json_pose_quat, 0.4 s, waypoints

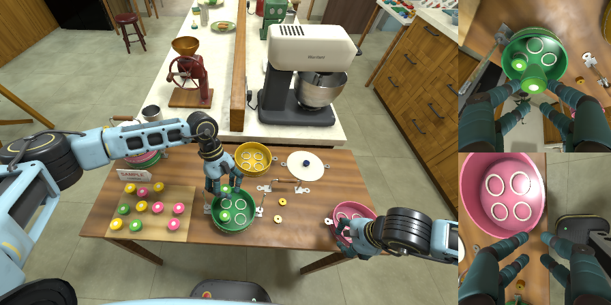R 292 -323 84, 17 -1 -98, -98 6 -17, 15, tips 19 -16 131, 19 16 131, -19 16 131, -19 -16 131. L 393 22 143, -31 -32 -90, 71 -70 0, 33, tips 19 23 131, 19 -26 132, -19 -14 129, -19 15 129. Base. Head 4 53. Camera 128 3 683, 60 4 -80, 6 -100 0
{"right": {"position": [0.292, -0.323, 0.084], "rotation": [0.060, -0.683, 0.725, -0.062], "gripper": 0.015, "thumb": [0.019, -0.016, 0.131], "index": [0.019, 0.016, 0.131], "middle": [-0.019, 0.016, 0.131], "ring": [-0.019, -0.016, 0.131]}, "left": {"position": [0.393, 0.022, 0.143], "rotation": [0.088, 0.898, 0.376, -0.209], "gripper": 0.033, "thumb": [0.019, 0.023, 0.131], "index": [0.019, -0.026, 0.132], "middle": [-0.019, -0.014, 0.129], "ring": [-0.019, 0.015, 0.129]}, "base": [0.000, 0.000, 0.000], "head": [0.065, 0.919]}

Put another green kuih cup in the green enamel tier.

{"right": {"position": [0.292, -0.323, 0.083], "gripper": 0.017}, "left": {"position": [0.394, 0.021, 0.110], "rotation": [0.087, 0.898, 0.376, -0.209], "gripper": 0.018, "thumb": [0.019, 0.017, 0.129], "index": [0.019, -0.015, 0.129], "ring": [-0.019, 0.015, 0.128]}, "head": [0.064, 0.918]}
